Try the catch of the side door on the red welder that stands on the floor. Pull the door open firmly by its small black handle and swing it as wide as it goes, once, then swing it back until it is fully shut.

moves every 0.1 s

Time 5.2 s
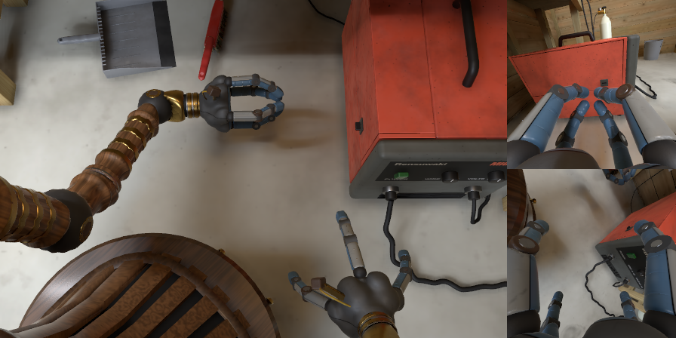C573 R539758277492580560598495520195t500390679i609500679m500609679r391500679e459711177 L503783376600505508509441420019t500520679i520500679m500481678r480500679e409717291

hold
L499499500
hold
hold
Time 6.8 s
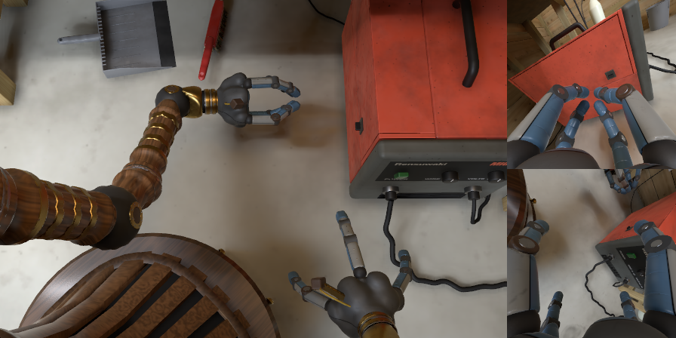C573 R539758277492580560598495520195t500390679i609500679m500609679r391500679e459711177 L513787380599513510513473405019t500520679i520500679m500481678r480500679e431714292

L517504498511502505500e532490503
L518503496510503505500e531489504
L518503495509504504500e530489506
L518502494508504503500e529489506
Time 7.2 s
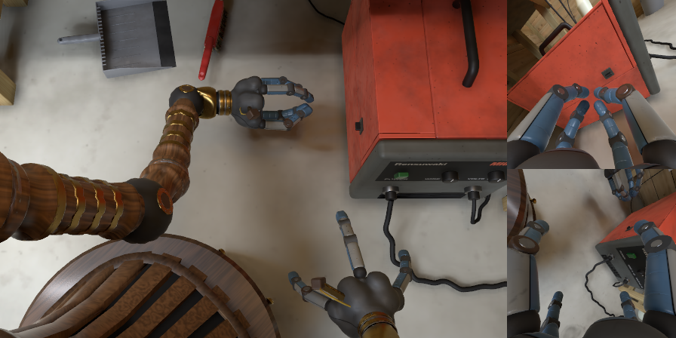C573 R539758277492580560598495520195t500390679i609500679m500609679r391500679e459711176 L521789378598517507509488401019t500520679i520500679m500481678r480500679e445710294

L518500493507504503500e526489505
L517499492506504503500e523488505
L516499492505504502500e520489506
L514498493504503501500e517491506
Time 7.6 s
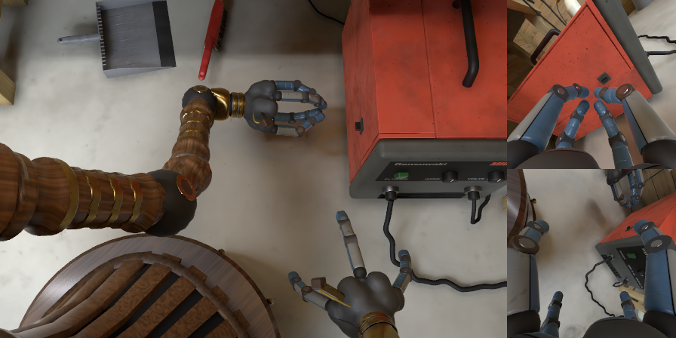C573 R539758277492580560598495520195t500390679i609500679m500609679r391500679e459711176 L529790374598519504504498400019t500520679i520500679m500481678r480500679e455705297

L511497494503503501500e514493504
L508497495502503501500e510494504
L505498497e505497503
Le502499502
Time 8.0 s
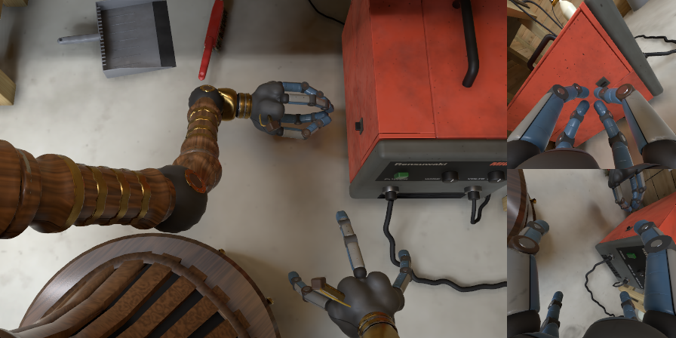C573 R539758277492580560598495520195t500390679i609500679m500609679r391500679e459711176 L532789373598519501501500400019t500520679i520500679m500481678r480500679e459702298

hold
hold
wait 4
R499501499
R499506499e500507500 L500505499e500507500
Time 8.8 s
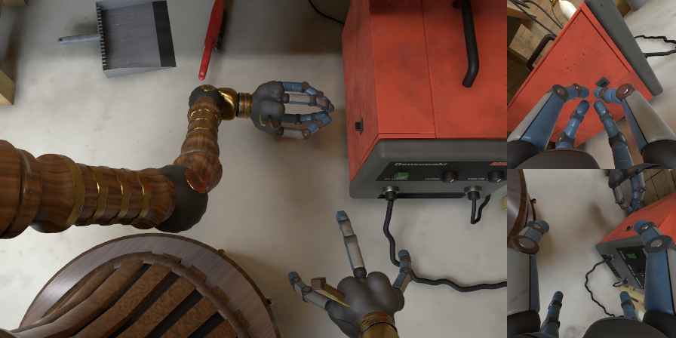C573 R538758277492580560598495520195t500390679i609500679m500609679r391500679e458711176 L532789373598519501501500400019t500520679i520500679m500481678r480500679e460702298

R500514500e501516501 L500513499e500515500
R500519500e501521501 L499519500e500520501
R500517500e501520500 L500517500e500519501
R500511500e501514500 L500511500e500514500
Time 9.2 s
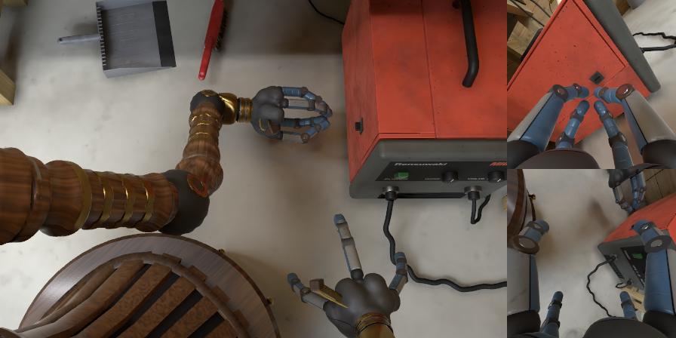C573 R539766277492580560598495520195t500390679i609500679m500609679r391500679e458718176 L532796373598519501501500400019t500520679i520500679m500481678r480500679e460710298

R500504500 L500504500e500506501
hold
hold
hold
hold
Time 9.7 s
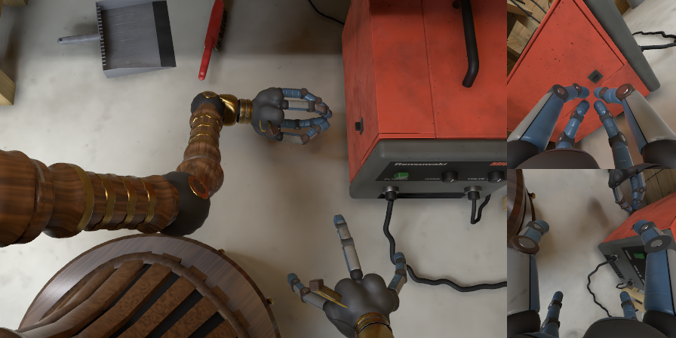C573 R539767277492580560598495520195t500390679i609500679m500609679r391500679e459720176 L532798373598519501501500400019t500520679i520500679m500481678r480500679e460711298

L506502497500500498500
L514505493500500497500
L521507492501499496500
L526507491501499495500
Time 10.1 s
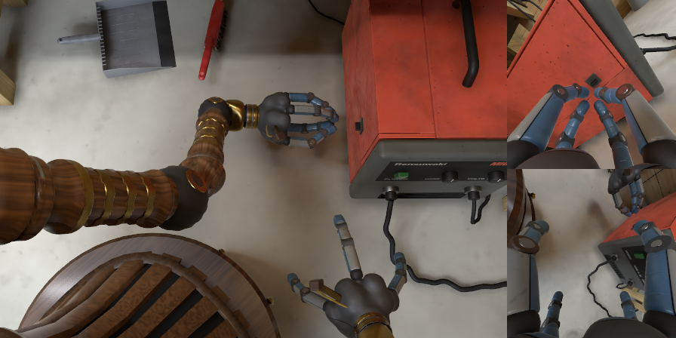C573 R539767277492580560598495520195t500390679i609500679m500609679r391500679e459720176 L538800370599515502502501400019t500520679i520500679m500481678r480500679e459711301

L527507493500500495500
L524505496500500496500
L518502499
L512501500
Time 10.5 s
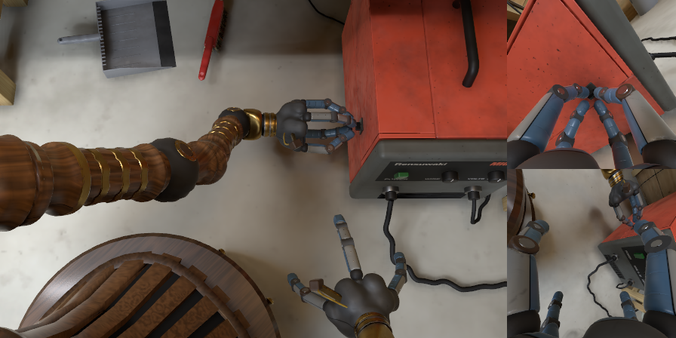C573 R539767277492580560598495520195t500390679i609500679m500609679r391500679e459720176 L549802369600509502502501400019t500520679i520500679m500481679r480500679e455710313

L508500500
L506500500
L506500500
L504500500
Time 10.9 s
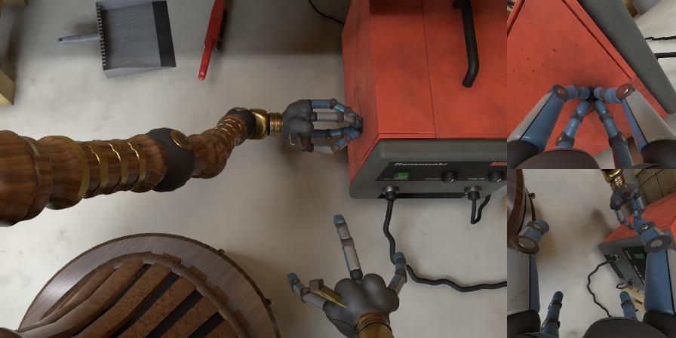C573 R539767277492580560598495520195t500390679i609500679m500609679r391500679e459720176 L552802369600509502502501400020t500520679i518501678m500480679r480500679e453709317

L504499499
hold
Li501499502m500502500r503500500
Li498500502m500505500r505500500
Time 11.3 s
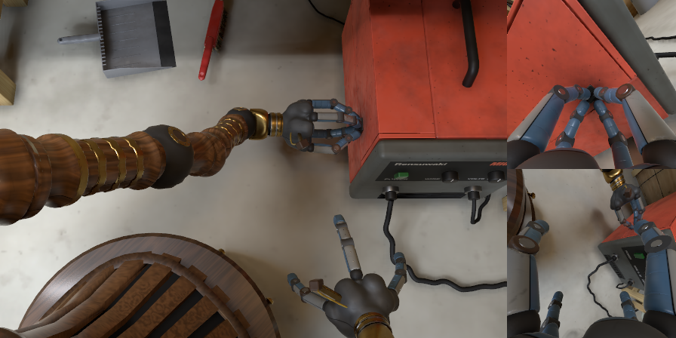C573 R539767277492580560598495520195t500390679i609500679m500609679r391500679e459720176 L552803369600509502502501400020t500520679i516500677m500481679r481500679e452709318

Lr505500500
Li498500502m500500499r506500500
Li504499501m500499499r506500499
L503499499r506500499
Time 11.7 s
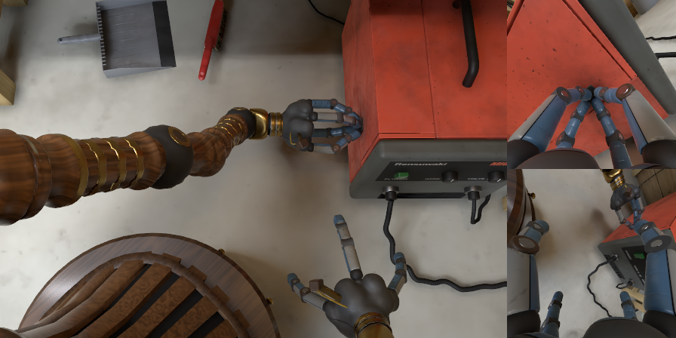C573 R539767277492580560598495520195t500390679i609500679m500609679r391500679e459720176 L552802369600509502502501400020t500520679i514500677m500481679r488500679e452709318

Lr506500500
Lr505500500
Lt500489494i486500493m500517491r515500490
L504497499t500477486i469500479m500532478r529500476
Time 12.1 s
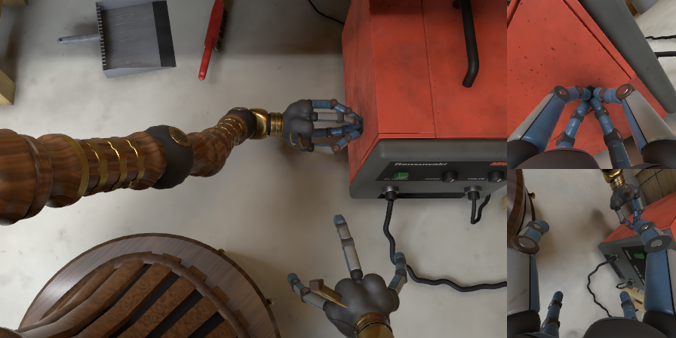C573 R539767277492580560598495520195t500390679i609500679m500609679r391500679e459720176 L552803369600510502502501400017t500519678i514500677m500482679r492501678e453709318

Lt500470479i459500466m500543465r540500462
Li461499468m501543465r539499465
hold
hold
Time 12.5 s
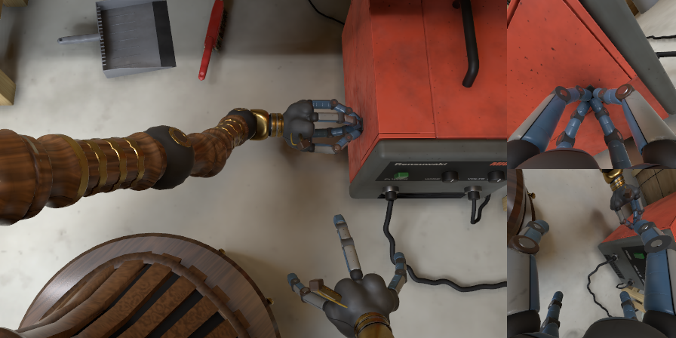C573 R539767277492580560598495520195t500390679i609500679m500609679r391500679e459720176 L552803369600509503503501400017t500518677i513500676m499482679r493500677e453709317

L498497499500501501500
L494497499500501502500
L492497499500501504500m502544464
L490496499500501505500
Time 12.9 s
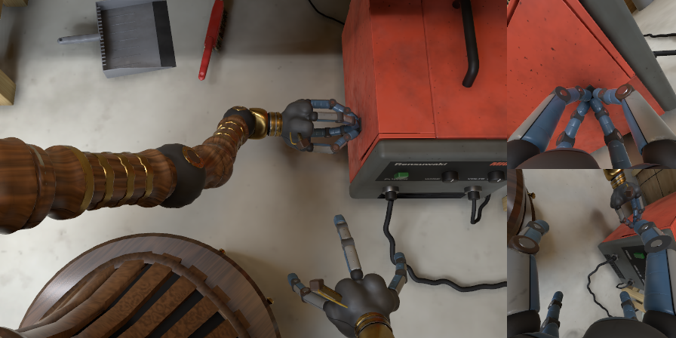C573 R539767277492580560598495520195t500390679i609500679m500609679r391500679e459720176 L550803369599514503503501400017t500517677i513500676m499481679r493500677e458710309

L488495499500501507500
L486494499500501508500
L484492499500501510500
L482490499500501512500e512497466
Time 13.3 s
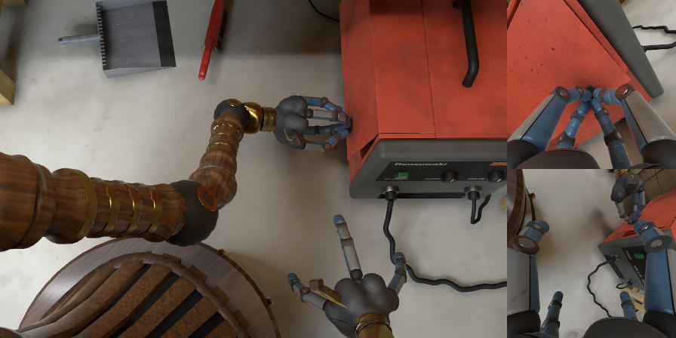C573 R539767277492580560598495520195t500390679i609500679m500609679r391500679e459720176 L544801369596529503503501400017t500517677i513500676m499481679r493500677e463710294

L480488499500501514500
L480486499500501516500t500473481m503544463r538499466
L480484499500501517500
L479480499499501516500
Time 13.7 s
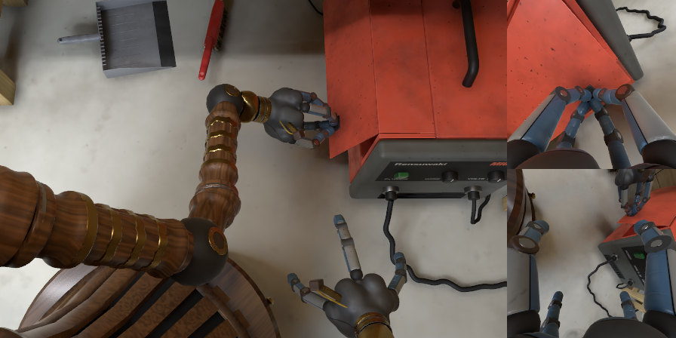C573 R539767277492580560598495520195t500390679i609500679m500609679r391500679e459720176 L534796368585553503503502400016t500517677i513500676m499481679r493500677e468707278

L480478500499501516500
L482477500500501517500
L484476500500501517500
L486475499499501517500m504545462
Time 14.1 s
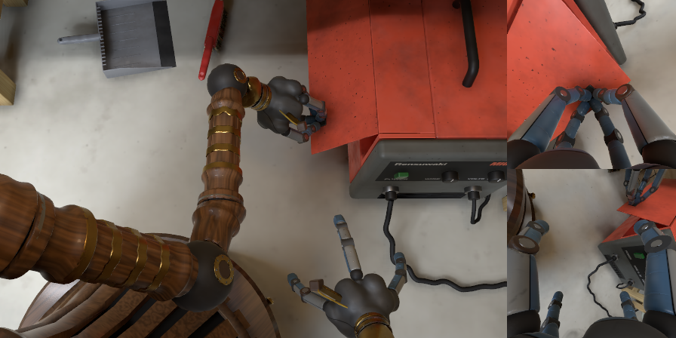C573 R539767277492580560598495520195t500390679i609500679m500609679r391500679e459720176 L525788368567574503503502400016t500517677i513500676m499481679r493500677e471704268

L488475499499501517500
L490474499500501516500e511491496
L491473499499501516500
L493472499499501517500
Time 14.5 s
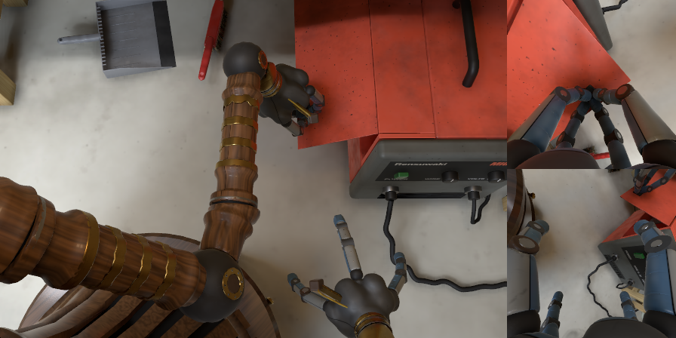C573 R539767277492580560598495520195t500390679i609500679m500609679r391500679e459720176 L519778368544590503502502400016t500517677i513500676m499481679r493500677e475701264

L495472499499502517500
L497472499499501517500
L499472499500501517500
L500472499500501517500t501473482i461499468m505546461r537499467
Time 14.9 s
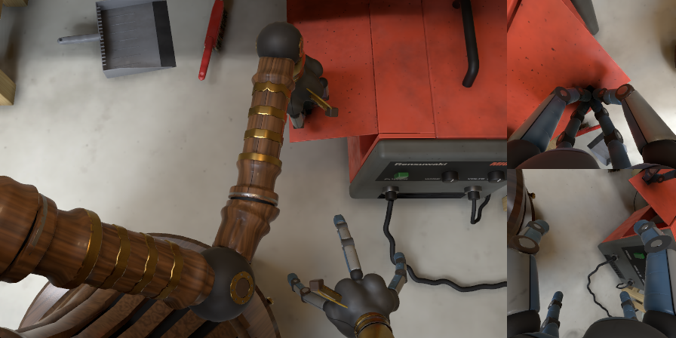C573 R539767277492580560598495520195t500390679i609500679m500609679r391500679e459720176 L516767368517599503501503400016t500517677i513499676m499481679r493499677e479697264

L502471499500501517500
L504471499500501517500
L506472499501501517500e516486510
L508473500501501517500e517485511
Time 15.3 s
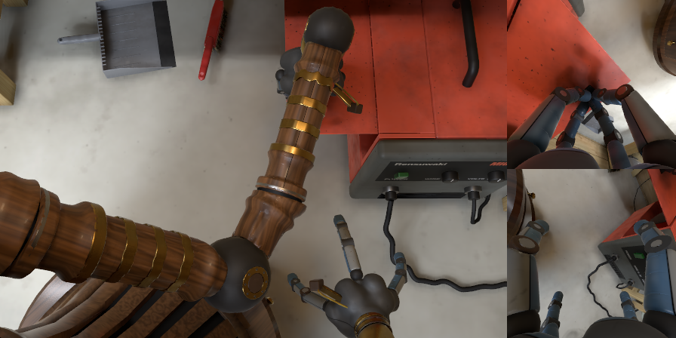C573 R539767277492580560598495520195t500390679i609500679m500609679r391500679e459720176 L517756368489599505501505400016t500517677i513499676m499481679r493499677e485692267

L509473500501501517500t501475482i461500467m505547459e517484513
L511473500501501517500e516484515
L513474500501502517500e516483517
L514475500501502516500e517481517
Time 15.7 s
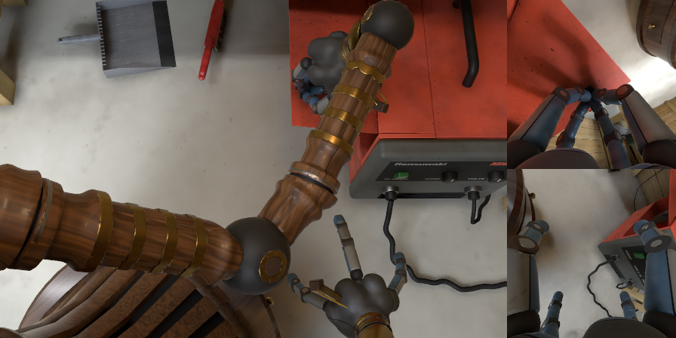C573 R539767277492580560598495520195t500390679i609500679m500609679r391500679e459720176 L520745368462592506498506400016t500517677i513498676m500481679r493499677e492685274

L514478500501501515500e518478515
L514481500501501513500e518476514
L512485500501502510500t501475483m505547458r537501468e514481512
L510488500500502507500e508487511
